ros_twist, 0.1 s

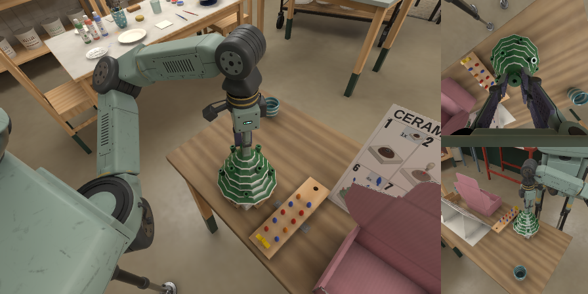R 530 -144 203, -1 0 -100, 77 64 -1, 25. Base. Camera 217 -320 650, 49 40 -78, 51 -85 -11

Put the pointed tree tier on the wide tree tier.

twist: {linear: {x: -0.001, y: 0.000, z: -0.007}, angular: {x: 0.00, y: 0.00, z: 0.00}}
gripper: {position: 0.035}
cmd_vel: {linear: {x: 0.000, y: 0.000}, angular: {z: 0.00}}
